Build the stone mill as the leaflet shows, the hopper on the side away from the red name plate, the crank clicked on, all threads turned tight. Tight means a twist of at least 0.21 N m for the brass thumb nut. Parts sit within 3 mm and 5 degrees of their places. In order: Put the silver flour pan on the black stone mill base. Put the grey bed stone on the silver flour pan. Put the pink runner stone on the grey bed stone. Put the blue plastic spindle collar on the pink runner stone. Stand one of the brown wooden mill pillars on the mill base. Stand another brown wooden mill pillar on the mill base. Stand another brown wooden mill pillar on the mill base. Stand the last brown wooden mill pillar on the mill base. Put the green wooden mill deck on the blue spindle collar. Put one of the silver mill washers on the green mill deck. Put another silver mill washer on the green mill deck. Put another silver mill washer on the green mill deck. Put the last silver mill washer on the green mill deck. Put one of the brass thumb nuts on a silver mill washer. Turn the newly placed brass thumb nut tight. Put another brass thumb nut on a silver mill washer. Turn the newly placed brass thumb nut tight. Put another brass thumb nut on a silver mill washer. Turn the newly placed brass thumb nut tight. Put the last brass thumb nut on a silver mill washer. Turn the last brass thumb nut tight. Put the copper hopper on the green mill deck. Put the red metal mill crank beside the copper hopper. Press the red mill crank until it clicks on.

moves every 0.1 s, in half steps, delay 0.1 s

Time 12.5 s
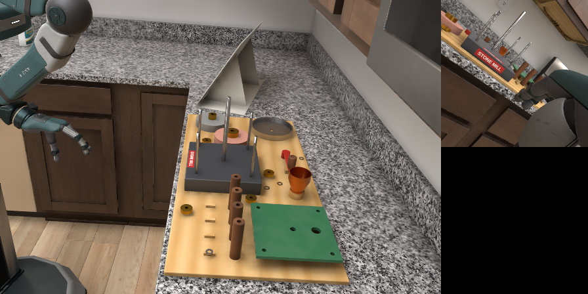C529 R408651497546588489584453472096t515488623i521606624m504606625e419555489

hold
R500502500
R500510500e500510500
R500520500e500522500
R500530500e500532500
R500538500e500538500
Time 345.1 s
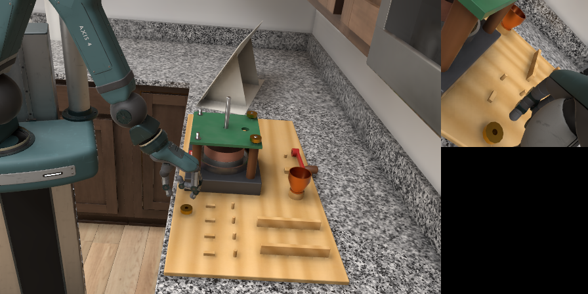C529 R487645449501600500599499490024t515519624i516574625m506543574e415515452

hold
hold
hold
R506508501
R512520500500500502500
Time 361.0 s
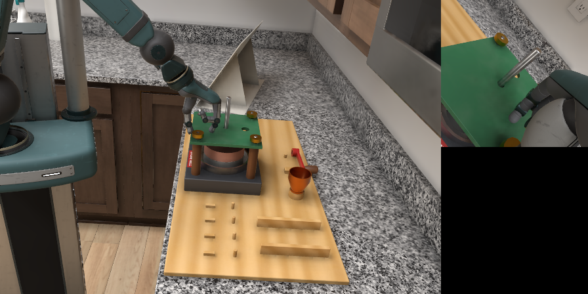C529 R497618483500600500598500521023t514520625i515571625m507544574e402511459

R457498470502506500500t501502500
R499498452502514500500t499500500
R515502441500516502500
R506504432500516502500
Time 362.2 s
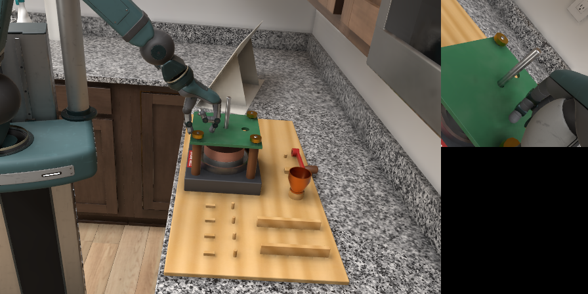C529 R497618483500600500598500521023t514520625i515571625m507544574e402511459

R457498470502506500500t500502500
R501498455502512500500t499500500
R532504471500510502500
R526504484
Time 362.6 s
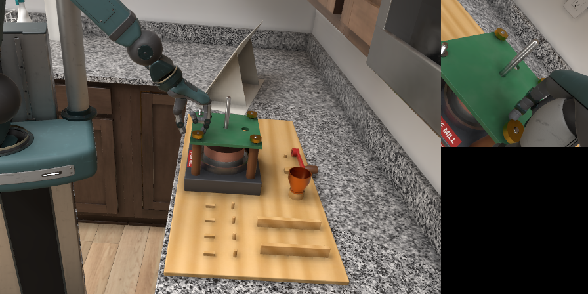C529 R491618479501600500598499518021t516523624i516573626m507544574e396510457

R509498491
hold
R502500500
hold
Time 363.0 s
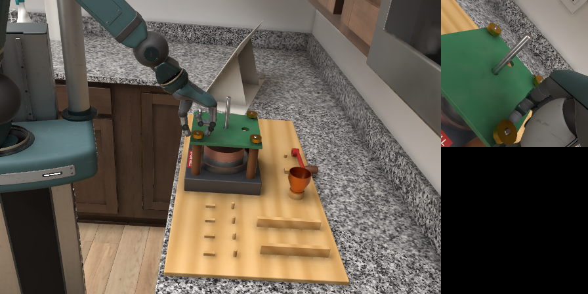C529 R495618477500600500599500516020t516523624i515571625m507544574e398511458

hold
R492500499
R485500494
R481500471500506500500
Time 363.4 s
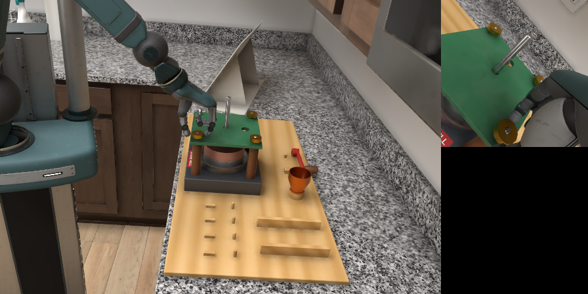C529 R494618477500600500599500516020t516523624i515571625m507544574e398511458

R488498451500512500500i500499500
R525500466500510500500
R560500497500502500500
R541502528500494500500
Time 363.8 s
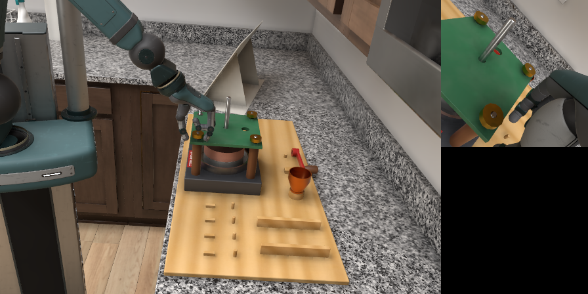C529 R495618471500600500599500510020t516523624i515572625m507544574e397510457

R497500549500488500500
R483496559500484498500
R491498562500486498500
R476500540500490500500t508505500
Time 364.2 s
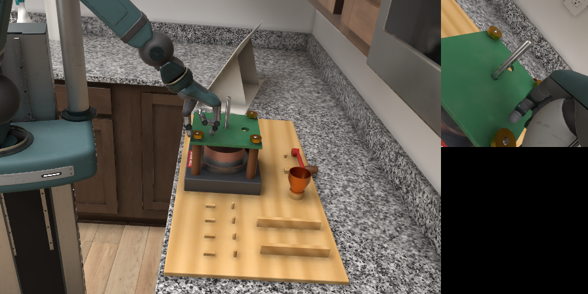C529 R497618480500600500598500519026t511517625i515571625m507544574e401511458

R448500506t505507499
R461498472502506500500t501502500
R499498452502514500500t499500500
R514502443500516500500
